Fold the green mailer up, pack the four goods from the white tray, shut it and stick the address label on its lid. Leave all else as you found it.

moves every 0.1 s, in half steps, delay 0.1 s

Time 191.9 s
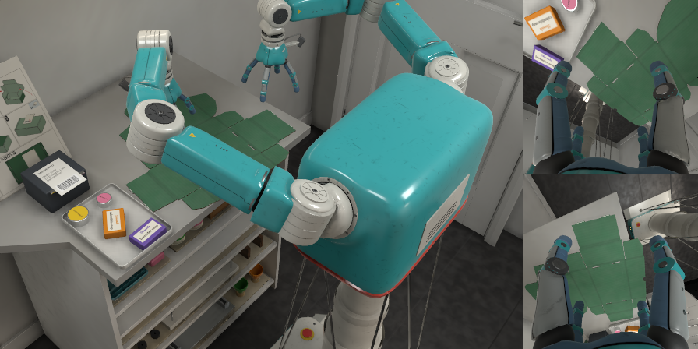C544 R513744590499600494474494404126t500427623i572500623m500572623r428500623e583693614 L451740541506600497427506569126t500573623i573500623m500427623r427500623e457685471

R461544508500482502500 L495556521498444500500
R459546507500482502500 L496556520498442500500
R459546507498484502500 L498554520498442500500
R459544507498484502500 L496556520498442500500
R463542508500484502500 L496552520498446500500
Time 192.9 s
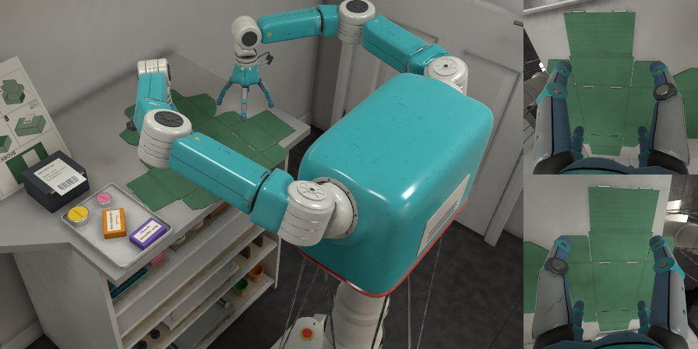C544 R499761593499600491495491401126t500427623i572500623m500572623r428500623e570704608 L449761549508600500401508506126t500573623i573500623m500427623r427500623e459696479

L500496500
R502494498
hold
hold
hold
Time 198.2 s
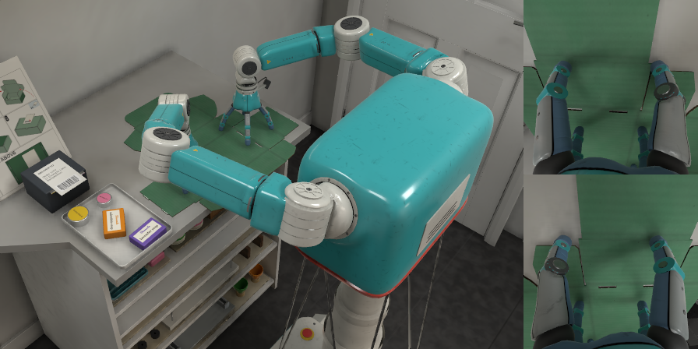C544 R500784595500600492506492400126t500427623i572500623m500572623r428500623e570716607 L459784547508600500401508494126t500573623i573500623m500427623r427500623e459707479

R468484497504500501500 L515464497503500503500t500494502i493500502m500507502r507500502
R440474493508502502500 L530440494508502510500t500492503i488500504m500512504r512500504
R437482490510502500500t500501500 L558452487516500520500t500493502i487500503m500512503r512500503
R448502492508502500500t500499499 L591478480522500528500t500501498i501500498m500499498r499500498
R470518497506500501500 L610492478525500532500t500495498i497500497m500503497r503500497
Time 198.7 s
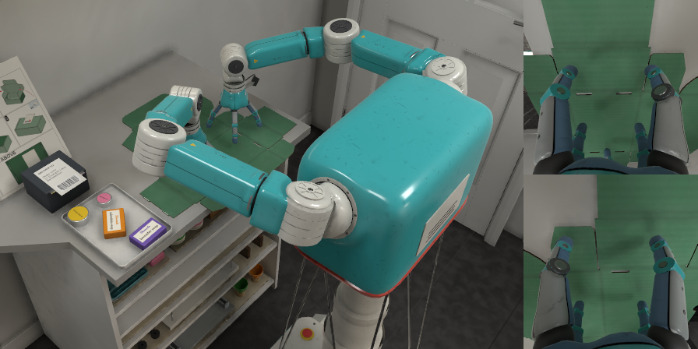C544 R488781593500600498505498400126t500429624i572500623m500572623r428500623e558715596 L468776545497600509400497494113t500564626i561500626m500438626r438500626e457695475

R490526500 L612496478525500534500t500494498i496500497m500504497r504500497
R502530500 L612498478527500535500t500490500i492500499m500508499r508500499
R504530499 L610498478527498533500t500491499i490500499m500510499r510500499e539514562
R504532499 L594504482524498528500t500492500i489500500m500511500r511500500e534550559
R504532499 L574514490521500523500t500494500i488500500m500512500r512500500e531580552
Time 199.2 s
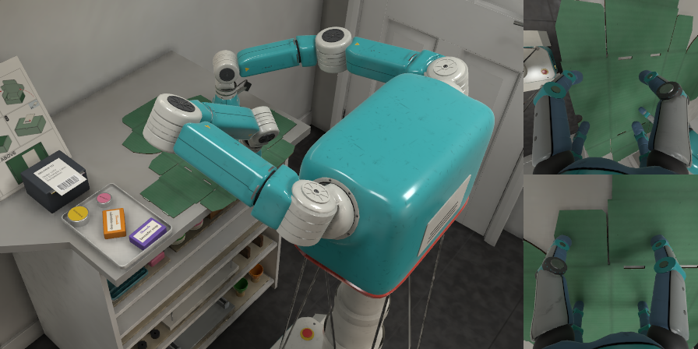C544 R485785593499600500505500400126t500427623i574500623m500573623r427500623e556717593 L495775541468590530405469490098t500556624i555500623m500444623r444500623e464691485

L546534496513500515500t500494500i494500500m500510500r510500500e523586534
Rt500501501i498500501 L518550502506498508500t500494500i495500500m500505500r505500500e509582512
L495550511t500493500i496500500m500504500r504500500e499570496
L481538520t500502500i495500500m500505500r505500500e491558484
Rm500499501 L474514525t500490499i478500496m500522496r522500496e486538478
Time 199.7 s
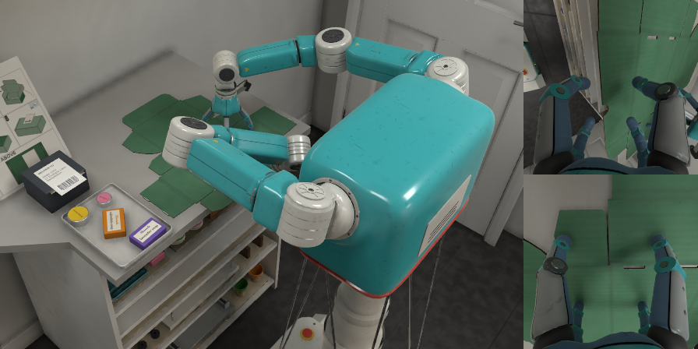C544 R485785593499600500505500400126t500427623i574500623m500573623r427500623e556717593 L506785540457581540410459486076t500546623i544500623m500456623r456500623e469712492

L472490524t500498500i497500500m500503500r503500500e484520478
Ri497500501 L480466518t500484497i484500496m500515496r515500496e485496484
Rm500498501 L487452511t500501500i510500501m500489501r490500501e489474493
L485444513i510500501m500489501
Ri497500502 L479444520i513500502m500486502
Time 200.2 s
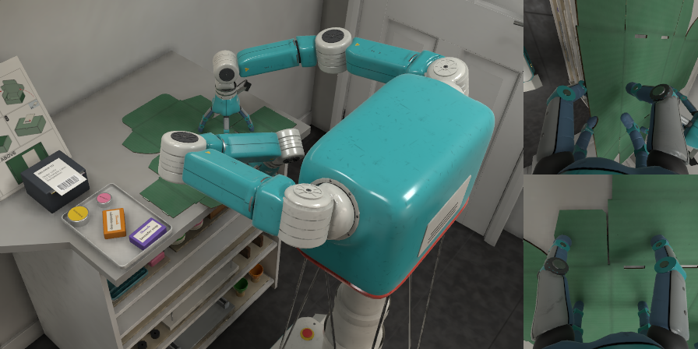C544 R485785593499600500505500400126t500427623i574500622m500573623r427500623e556717593 L501780545457581539410459486059t500537622i536500622m500465622r467500622e465713487

Rt500502501 L474450525i509500501m500491501r494500501
Ri496500502 L469458530m500495500
L461468534i501500499m500499499
L456478539i498500499m500501499
Rm500497501r501500501 L454490541i496500500m500503500e495484495
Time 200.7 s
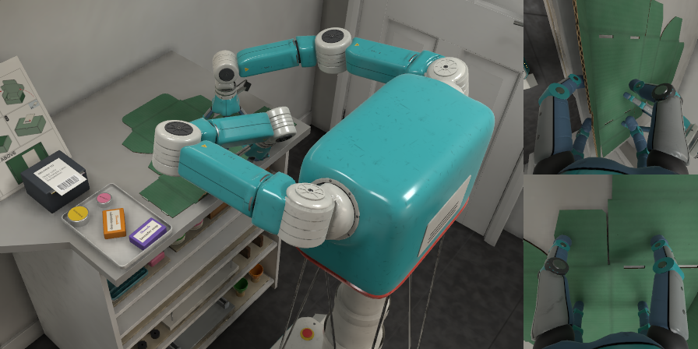C544 R485785593499600500505500400126t500427623i574500623m500573623r427500623e556717593 L494770551457581539410459486076t500542623i548500624m500452623r459500623e463708486

L454504541i495500500m500504500
L457520537i493500500m500504500
Ri495500502 L462530532i491500500m500505500
Rm500497501 L477522521i490500500m500505500
Rt500503501 Li489500500m500503500
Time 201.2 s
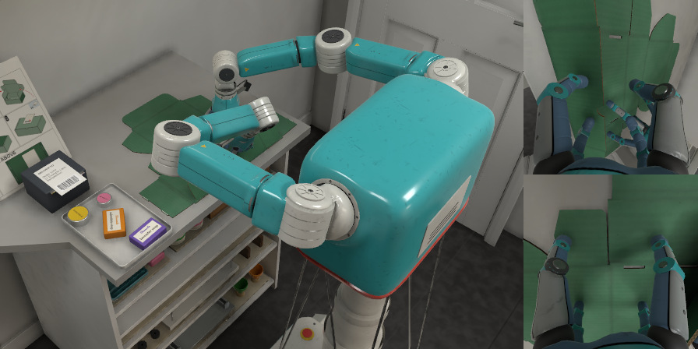C544 R485785593499600500505500400126t500427623i574500623m500573623r427500623e556717593 L484772559457581539410459486072t500542623i548500623m500456623r459500623e463708486

L502494500i488500500m500503500
L513480489i487500500m500504500
L526464477502502500500i489500500m500502500
Ri494500502r502500500 L532454466500502498500t500497500m500503500r503500500
Rm500496501 L529462451497504487500t500495500i497500500m500504500r505500500e481470473
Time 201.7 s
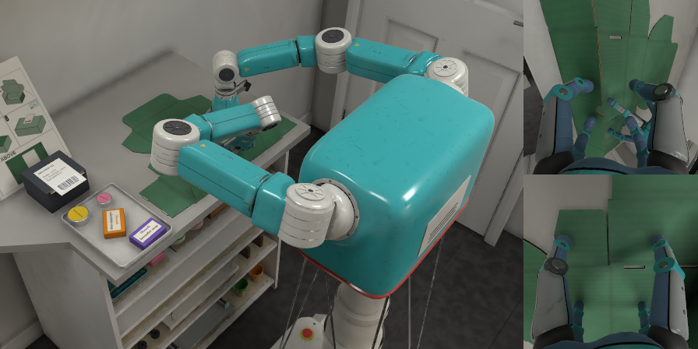C544 R485785593499600500505500400126t500427623i574500623m500573623r427500623e556717593 L487768557457581539410459486069t500542623i539500623m500459623r459500623e463706485

L526476438494508472500t500492500i496500500m500508500r508500500
L520490429490510461500t500493500i495500500r507500500
Rt500504501m500496502 L517500426489512459500
L509500453492508472500t500495500i496500500m500505500r505500500
Rt500504502i493500503m500496503 L502500484t500497499i496500499m500505499r505500499
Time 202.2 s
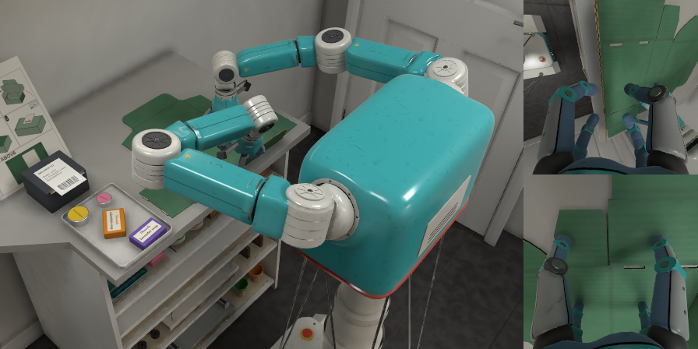C544 R485785593499600500505500400126t500427623i574500623m500573622r427500622e556717593 L495763540482591537402483494054t500533623i532500623m500466623r466500623e454704470

Rm500495503 Lt500489497i485500495m500516495r516500495
Rr503500502 Lt500498499i497500499m500503499r503500499
Ri493500503 Lt500493498i490500497m500510497r510500497
Lt500504502i507500503m500494503r494500503
Rt500505502 L497498505r494500502
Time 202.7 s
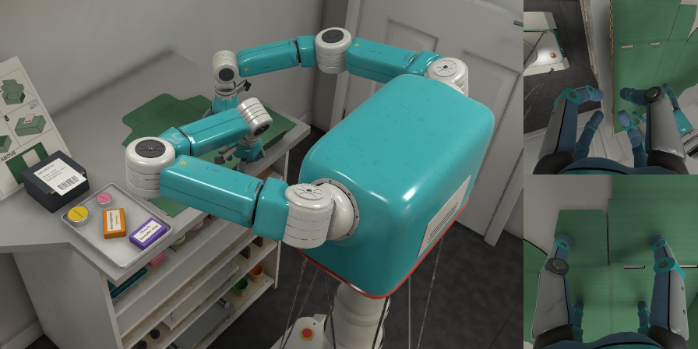C544 R485785593499600500505500400126t500427623i573500623m500573623r427500623e556717593 L496763537487592536401487496037t500526621i523500621m500476621r476500621e453704467

Ri492500503 L494500507r493500502
hold
hold
Lm500499500
hold
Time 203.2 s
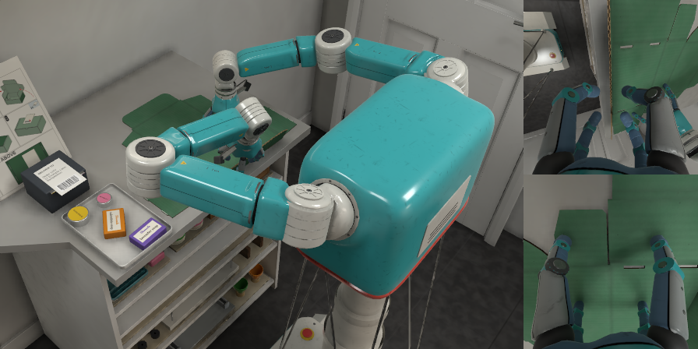C544 R485785593499600500505500400126t500427623i573500623m500573623r427500623e556717593 L495764538487592536401487496045t500529623i529500623m500471623r471500623e453704467

Rt500505501 L497502503
Rm500495501 L494520507
Rr503500501 L489538512502500500500
Rm500494501 L487546513
Ri491500502 L485548513502500502500e502524502
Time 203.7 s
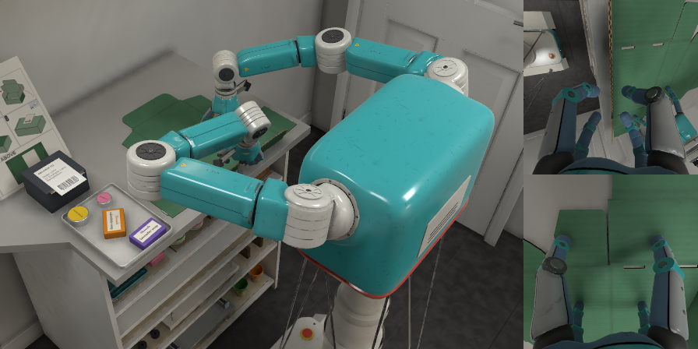C544 R485785593499600500505500400126t500427622i573500623m500573623r427500623e556717593 L494769539486592537401487496045t500529623i529500623m500470623r470500623e453709467

L487548513
Rt500506502 L487544513
Rt500506503i491500503m500494503 L490526508
hold
Ri490500504r504500501
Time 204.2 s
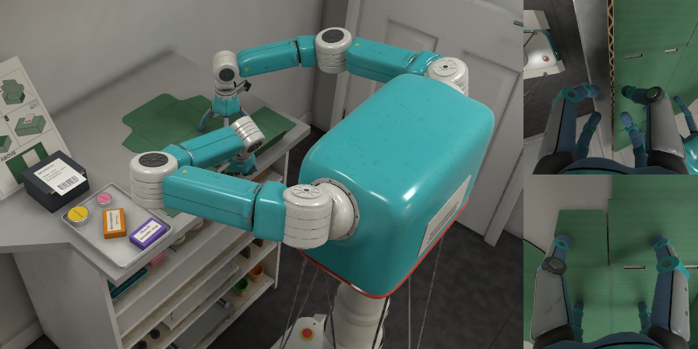C544 R485785593499600500505500400126t500427623i574500622m500573622r427500623e556717594 L491780542485592537401486496045t500529623i529500623m500470623r470500623e454714468

Rm500494503 Lt500495500i495500500m500505500r504500500
Lm500506500r505500500
Ri490500504 Lt500495500i494500500
Lt500495500i494500500m500506500r505500500
Rr503500502 Lt500495500i494500500m500506500r505500500
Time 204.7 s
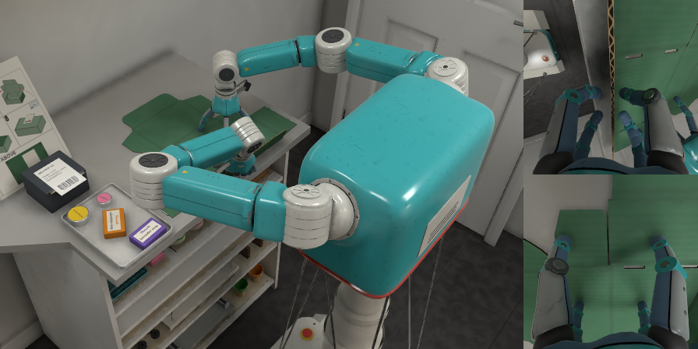C544 R485785593499600500505500400126t500427623i573500623m500573623r428500623e556717593 L491780542485592537401486496035t500524623i524500623m500476623r475500623e454714468

Lt500495500i494500500m500506500r505500500
Ri490500504 Lt500495500i494500500m500506500r505500500
Lt500495500i494500500m500506500r505500500
Lt500495500i494500500m500506500r505500500
Lt500495500i494500500m500506500r505500500
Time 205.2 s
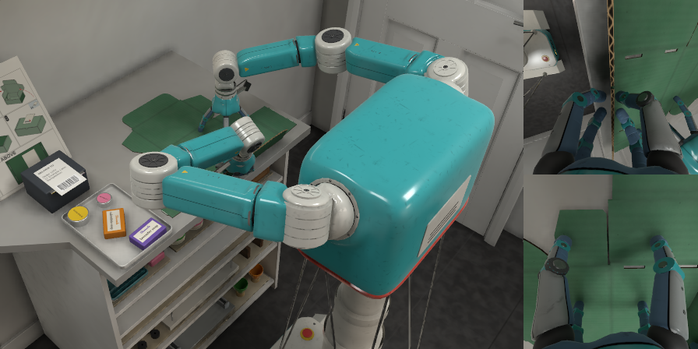C544 R485785593499600500505500400126t500427623i573500623m500573623r427500623e556717593 L491780542485592537401486496021t500517623i517500624m500483624r481500623e454714468

Lt500495500i494500500m500506500r505500500
Lt500495500i494500499m500506499r505500500
Lt500494500i493500499m500507499r505500500
Li494500500m500506500r505500500
Lt500500499i499500499m500501499r506500499
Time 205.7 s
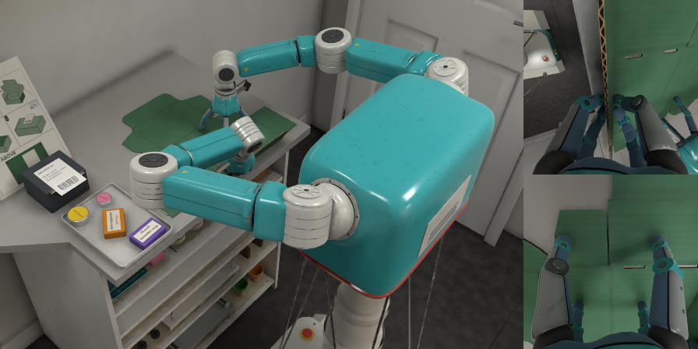C544 R485785593499600500505500400126t500427623i573500623m500573623r427500623e556717593 L491780542485592537401486496007t500511624i509500624m500490624r487500623e454714468

L499500504500500500500t500498498i497500498m500503498r503500499
Ri490500503 Lt500485491i480500487m500520487r517500489
Lt500474483i466500473m500533474r530500476
Rt500506501 Lt500469475i460500459m500540460r537500463
R506528499498500500500t500504501i493500502m500495502r504500501 Li461500460
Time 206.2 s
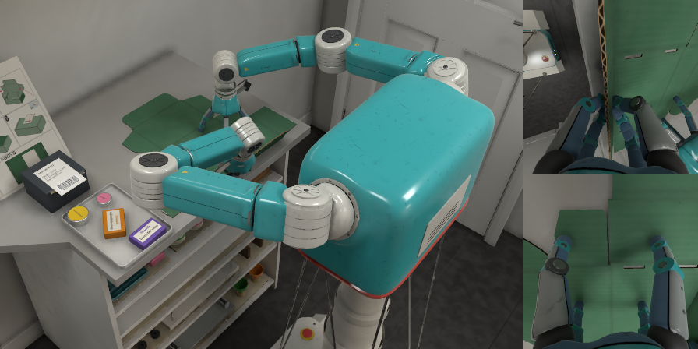C544 R485785593499600500505500400126t500427623i573500623m500573623r427500623e556717593 L491780542485592537401486496001t500508623i507500623m500493623r491500622e454714468

R511504507496504499500i494500502m500496501r503500500 Lt500472476m500538461
R515476514494512499500t500507501i493500501m500494501r505500500 Li462500461
R519460525486536499500t500509503i489500504m500489504r512500504 L500498500t500472477
R519456527479558501500t500522504i469500504m500468504r532500505
R517468524477562501500t500535501i449500497m500448497r552500498
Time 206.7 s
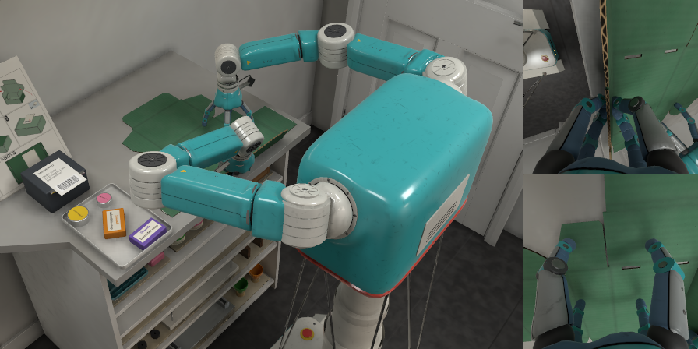C544 R487781596500600495492495400120t500434624i566500625m500567625r432500624e559715597 L491780542486592537401486496000t500507622i506500623m500494623r492500622e454714468

R514478522480556499500t500496497i506500496m500506496r496500497
R512482521482554498500t500486496i521500495m500521495r480500495
R512484521480556499500t500497496i514500496m500514496r486500496
R515482524475566501500t500501498i506500497m500506497r494500497
R516480528471578500500t500502499i503500498m500503498r497500498
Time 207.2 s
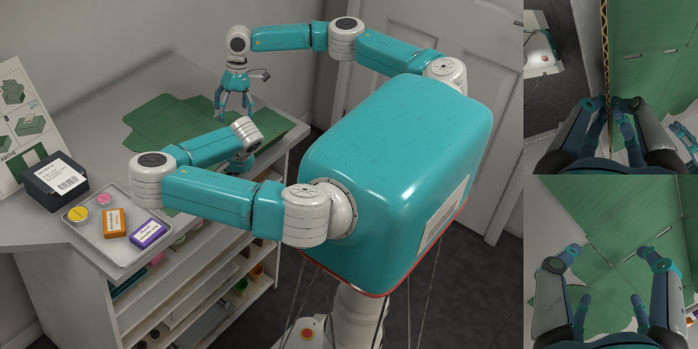C544 R490775602492597477441477423101t500442624i556500625m500556625r444500625e566715604 L491780542486592537401486496000t500507622i506500623m500494623r492500622e454714468

R518478531469586499500t500499500i501500500m500500499r499500500
R518480529471582500500t500504500i496500500m500496500r504500500
R514486520480558499500i495500500m500495500r505500500 L502492498
R508490510488534499500i496500500m500496500r504500500 L500486498498500498500
R505494505492522498500t500505500i492500500m500490500r508500500 L500482500
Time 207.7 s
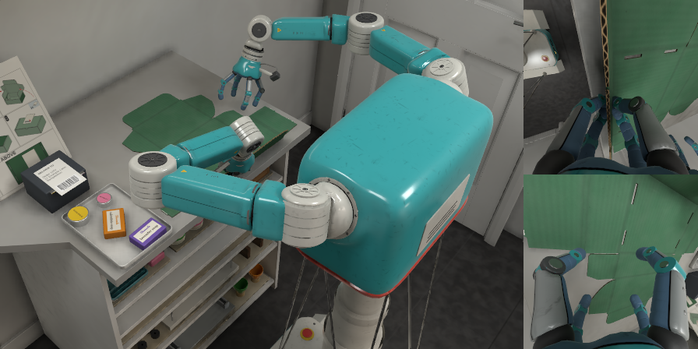C544 R494770610471589466407465489089t500449623i551500623m500552623r448500623e581716614 L491779542486592537401486496000t500507622i506500623m500494623r492500622e454713468

R505494505492518500500t500499500i499500500m500499500r501500500 L500482500498500498500
R507494506494518501500t500504500i490500500m500490500r510500500 L502480498
R505494505494520501500t500498500i502500500m500503500r498500500 L500480498498500500500
R505494505494520499500 L500482498497500497500
R503492503494516499500m500506500e507468506 L500482500
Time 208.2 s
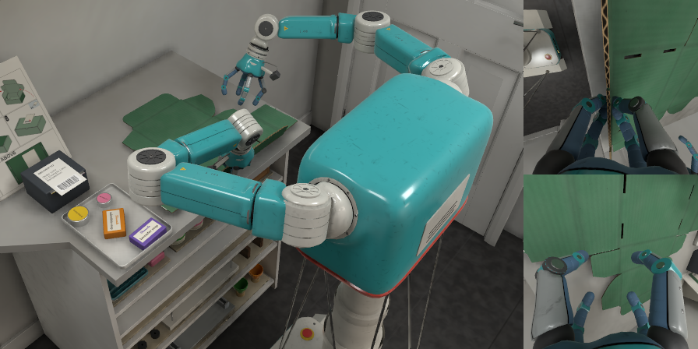C544 R495769612465587466407465507079t500452623i545500624m500544623r455500624e584716615 L491775542487593536401488496000t500507622i506500623m500494623r492500622e453711468

R505494505492520500500t500504500i499500500m500499500r501500500e503428507 L502480500498500498500
R507490514485534503500t500507499i489500499m500489499r511500499e509408506 L500470498497500497500
R511490523478546505500t500504500i497500500m500497500r503500500e512414501 L500460498495500495500e500484500
R510490527476550507500t500509499i487500498m500487498r513500498e513432499 L502454500495500495500e500470502
R503502533471542518500t500501500i498500500m500498500r502500500e519488506 L500448498494500492500
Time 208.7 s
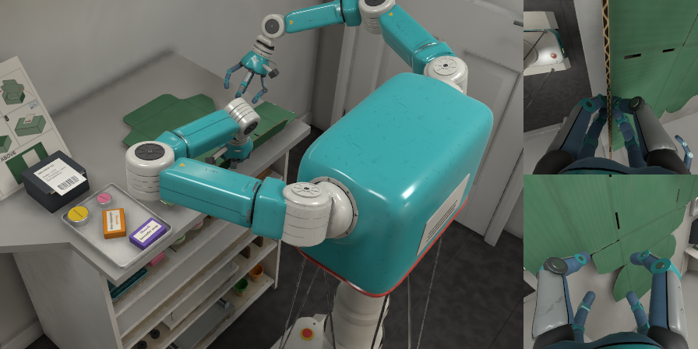C544 R496767615454582467413466537074t500455623i542500623m500543623r458500623e586698617 L491768542491594533400491496000t500507622i506500623m500494623r492500622e453707467

R491510539468528534500t500505500i495500500m500495500r505500500e535552518 L500434500492500490500
R479532536470514540500t500505501i496500501m500496501r504500501 L500432500490500490500
R468544532476506544500t500505500 L500432502490500492500
R476536517485502531500t500505500i497500500m500497500r503500500 L500452498493500494500
Rt500508498i489500497m500489497r511500497
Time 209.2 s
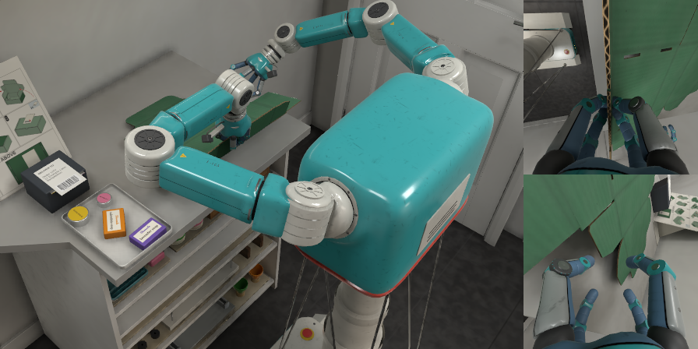C544 R491773624426555460435459565060t500463623i536500623m500536623r464500623e591714618 L491752542499597525400500496000t500507622i506500623m500494623r492500622e453697467

Rt500502500i499500500m500499500r501500500 L502494498
Ri501500500r499500500
R500498500i505500501m500505501 Lt500473478m501538461
L500498498
R495498495
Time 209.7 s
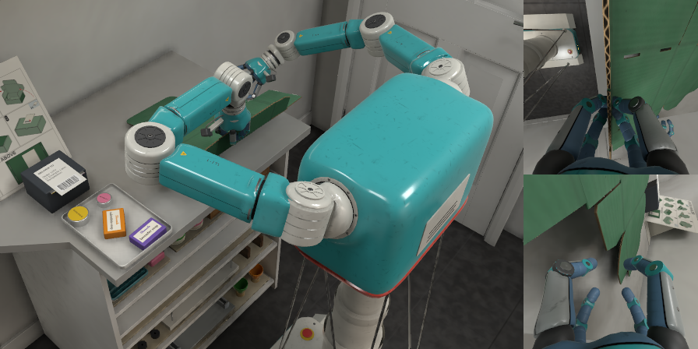C544 R490774625423550460438458566054t500466623i533500623m500533623r467500623e590719617 L491750542500597524400501496000t500507622i506500623m500494623r492500622e454696468

R481502485
R466506478
R458508476
R460508477
R460508477
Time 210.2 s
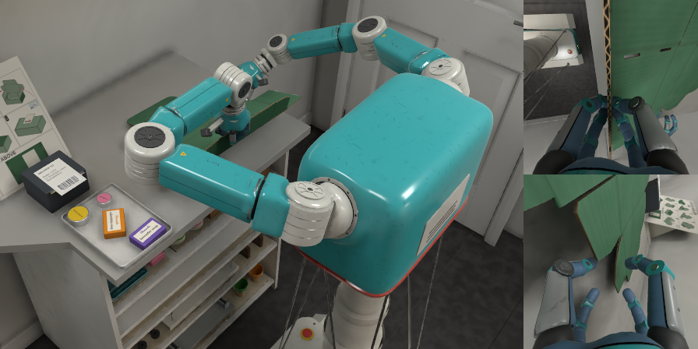C544 R483776622423550459438458566056t500466623i535500623m500535623r466500623e584721614 L491750542500597524400501496000t500507622i506500623m500494623r492500622e454696467

R468506480
R484502488
R497498495
hold
Rt500505500i495500500m500495500r504500500
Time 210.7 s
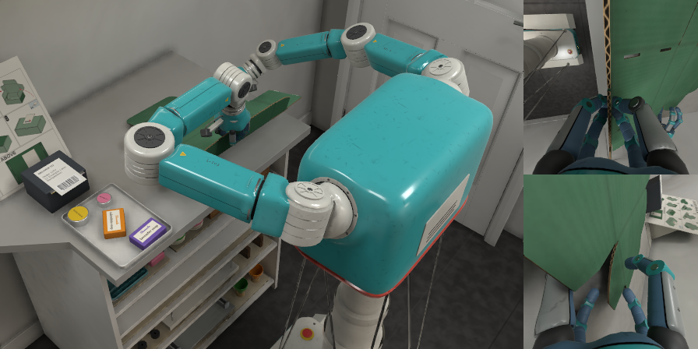C544 R476778618423550459438458566056t500466623i535500623m500535623r466500623e577723610 L491750542500597524400501496000t500507622i506500623m500494623r492500622e454696467

Lt501473479i462499460m501538461r536499463
Rt500505500r504500500
R502496500t500505500i495500500m500495500r504500500
Rt500505500i496500500m500496500r504500500
Rt500505500i496500500m500496500r504500500 Lt501473479i462499460m501538461r536499463
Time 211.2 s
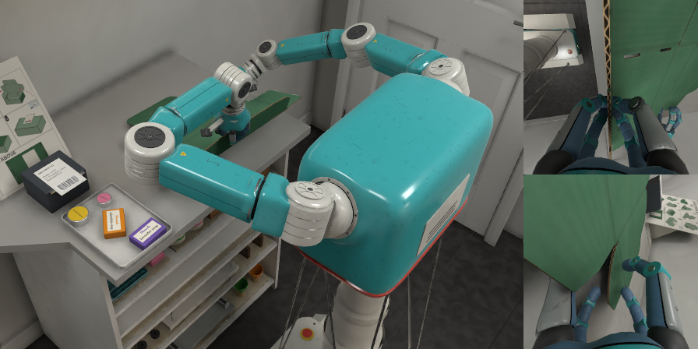C544 R476778618423550459438458566045t500472623i530500623m500530623r470500623e577723610 L491750542500597524400501496000t500507622i506500623m500494623r492500622e454696467

Rt500505500i496500500m500495500r504500500 Lt501473479i462499460m501538461r536499463
Rt500505500i496500500r504500500 Lt501473479i462499460m501538461r536499463
Rt500505500i496500500m500495500r504500500 Lt501473479i462499460m501538461r536499463
Rt500505500i495500500m500495500r504500500 Lt501473479i462499460m501538461r536499463
Rt500505500m500495500r504500500 Lt501473479i462499460m501538461r536499463
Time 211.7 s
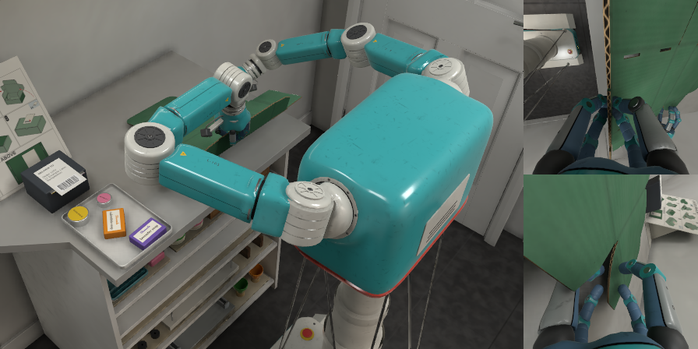C544 R476778618423550459438458566030t500480623i523500623m500523623r476500623e577723610 L491750542500597524400501496000t500507623i506500623m500494623r492500622e454696467

Rt500505500i495500500m500495500r504500500 Lt501473479i462499460m501538461r536499463
Rt500505500i495500500m500495500r504500500 Lt501473479i462499460m501538461r536499463
Rt500505500i495500500m500495500r504500500 Lt501473479i462499460m502538461r536499463
Rt500505500i495500500m500495500r504500500 Lt501473479i462499460m502538461r536499463
Rt500505500i495500500m500495500r504500500 Lt501473479i462499460m502538461r536499463
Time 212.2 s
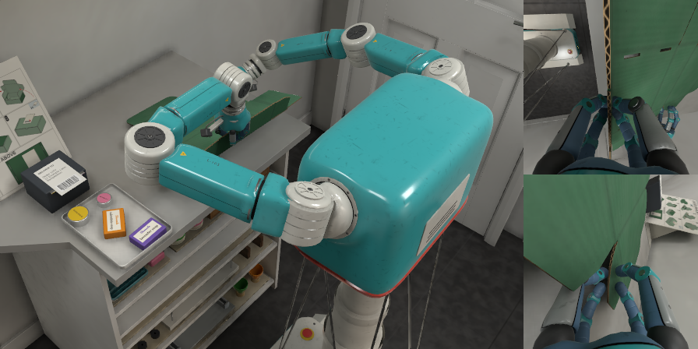C544 R476778618423550459438458566017t500487623i517500623m500517623r481500623e577723610 L491750542500597524400501496000t500507623i506500623m500494623r492500622e454696467

Rt500505500i495500500m500494500r504500500 Lt501473479i462499460m502538461r536499463
Ri497500500m500499500r505500500 Lt501473479i462499460m502538461r536499463
Rt500500499i500500499r505500500 Lt501473479i462499460m502538461r536499463
Ri500500499r505500500 Lt501473479i462499460m502538461r536499463
Rr505500500 Lt501473479i462499460m502538461r536499463
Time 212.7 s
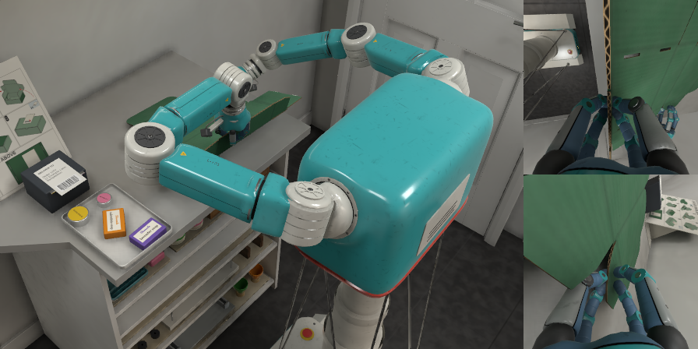C544 R476778618423550459438458566011t500490624i515500624m500515624r488500623e577723610 L491750542500597524400501496000t500507623i506500623m500494623r492500622e454696467

Rr505500500 Lt501473479i462499460m502538461r536499463
Rr505500500 Lt501473479i462499460m502538461r536499463
R502496498503498503500t500503499i496500499m500495498r504500498 L502506498502500500500t501473479i462499460m502538461r536499463
R500494498516492510500t500514492i479500488m500478487r520500486 L502528498505500503500t501473479i462499460m502538461r536499463
R500492498527488514500t500524482i466500473m500465472r533500470 L500548498506500508500t501473479i462499460m502538460r536499463
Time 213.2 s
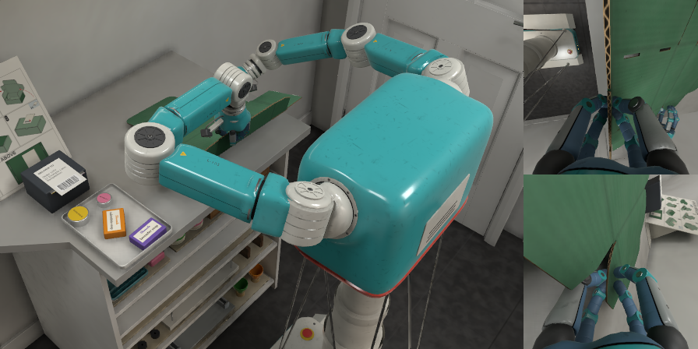C544 R476778618423549460438456565011t500490623i514500623m500514624r492500624e578724610 L491751542500597524400500497000t500507623i506500623m500494623r492500622e454696467

R498492498529486517500t500527477i463500466m500462464r537500461 L502554500508500508500t501473479i462499460m502538460r536499463
R499494496529486517500i467500469m500464466r536500463 L502554500508500508500t501473479i462499460m502538460r536499463
R499494494531486517500t500525479i468500470m500465467r535500464 L502554500508500508500t501473479i462499460m502538460r536499463
R500490492531484517500t500524480 L502554502510500510500t501473479i462499460m502538460r536499463
R500490492529484515500m500466468 L502554502510498510500t501473479i462499460m502538460r536499463
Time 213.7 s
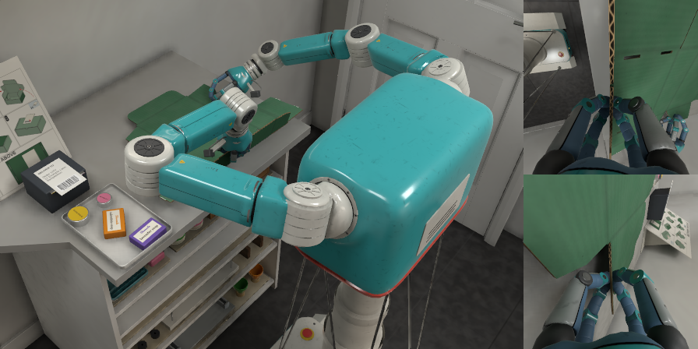C544 R476777619420548465441432543002t500494621i509500621m500509621r494500622e581724612 L491765541494595530400494497000t500507623i506500623m500494623r492500622e453705467

R500494492529484515500 L500552502510498510500t501473479i462499460m502538460r536499463e503530505
R500494492531484517500 L499552504510500508500t501473479i462499460m502538460r536499463
R505488489533480518500 L502544502508500508500t501473479i462499459m502538460r536499463
R512476484537472519500t500524479i467500467m500466467 L502522502t501473479i462499459m502538460r536499463
R519470480541466519500 L500508500t500471476i462500461m500538461r536500464
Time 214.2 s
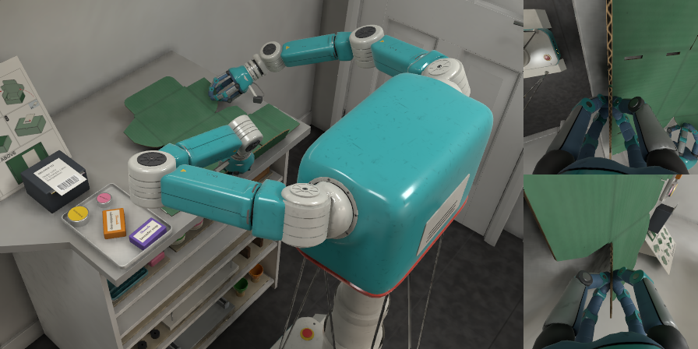C544 R476774619417545467450414509001t500494621i509500622m500509621r493500622e585726614 L491780542486591538401486496000t500507623i506500623m500493623r492500622e454714468

R522470476543464520500 L498508502
R523468472543462520500
R525468471543460520500
R528472467541458519500
R530478466538456521500
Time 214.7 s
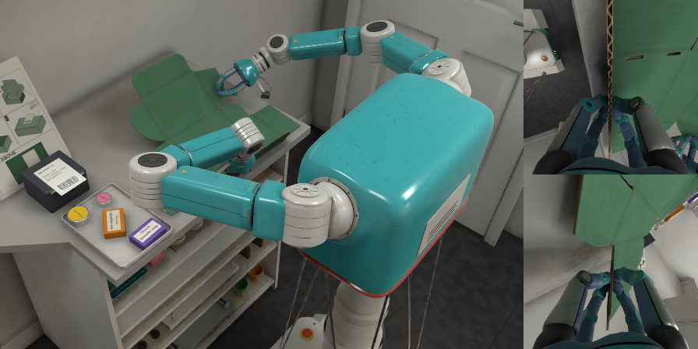C544 R481766615419542461470411466000t500494621i509500622m500508621r493500622e591724616 L491780542486591538401486496000t500507623i506500623m500493623r492500622e454714468

R531480462536456521500
R533480462536456522500
R534484460536454522500
R538494457535456524500
R539500454533458526500
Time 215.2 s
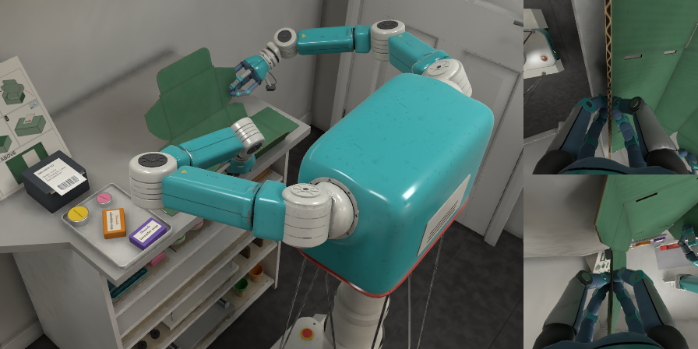C544 R490760606427541445512428431000t500494621i509500621m500508620r492500622e599725619 L491780542485591538401486496000t500507623i506500623m500493623r492500622e454714468

R542506452533460526500
R542514452535462526500
R542522452537468529500
R539530454538472531500i468500469r537500463
R537536455538474531500
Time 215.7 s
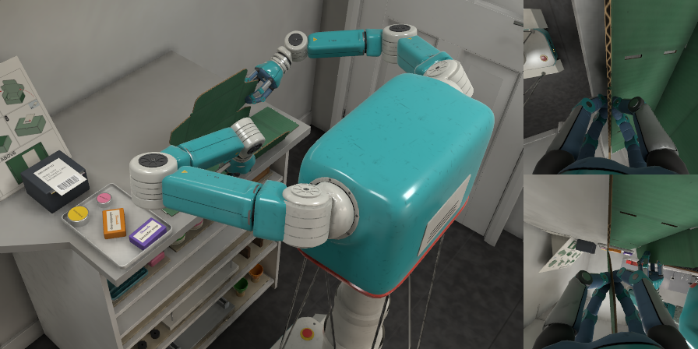C544 R502761595434540437551462423001t500494621i508500621m500508620r492500622e609729619 L491780542485591538401486496000t500507623i506500623m500493623r492500622e454714468

R529536463533478526500
R513524478518488512500
hold
R497506495501498496500
hold
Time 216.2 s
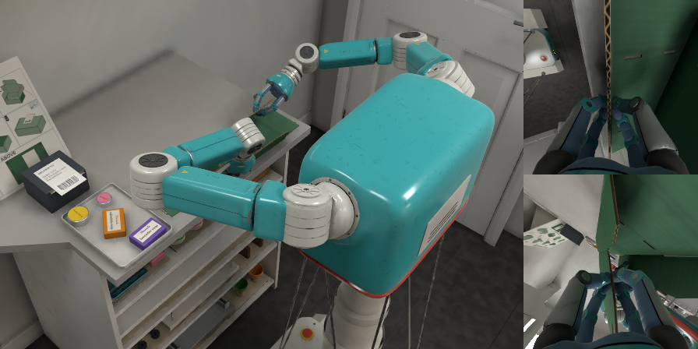C544 R508765590434541437565487425001t500494620i508500621m500508621r493500622e613732619 L491780542485591538401486496000t500507623i506500623m500493623r492500622e454714468

R492502500494502490500
R477492513479512477500
R463484527469520466500
R458482533466522461500
R457488535464524461500
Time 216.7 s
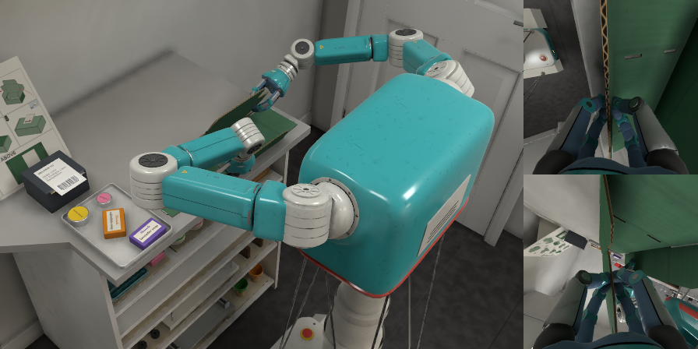C544 R504763593434540436556470423001t500494620i508500621m500508620r493500622e609730619 L491780542485591538401486495000t500507622i506500623m500493623r492500622e454714468

R457494535466528461500
R457502535467532464500
R457508535469536466500
R458512533471538467500
R462518532472538469500
